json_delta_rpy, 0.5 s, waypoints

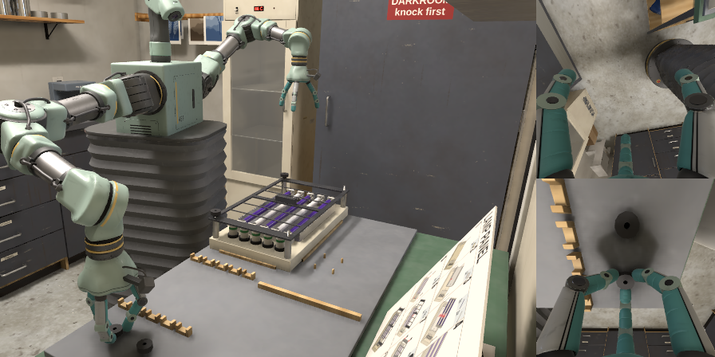R 269 -690 878, 0 0 -100, -71 -70 0, 23, tips 0 -20 147, 16 10 147, -17 10 147. L 393 376 1141, 0 0 -100, 0 -100 0, 142, tips 0 82 147, 71 -41 147, -71 -41 147. Base. Camera 675 -1228 1359, -23 93 -30, 97 24 2

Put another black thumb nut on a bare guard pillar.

{"right": {"position": {"x": 0.7, "y": 0.7, "z": 13.8}, "grip": 0.04, "thumb": {"thumb_x": 0.0, "thumb_y": 13.1, "thumb_z": -6.2}, "index": {"index_x": -16.1, "index_y": -9.1, "index_z": -9.6}, "middle": {"middle_x": 15.6, "middle_y": -8.6, "middle_z": -8.6}}, "left": {"position": {"x": 0.0, "y": -0.1, "z": 0.0}}, "base": {"forward": 0.0, "left": 0.2, "turn_left": 0.0}}
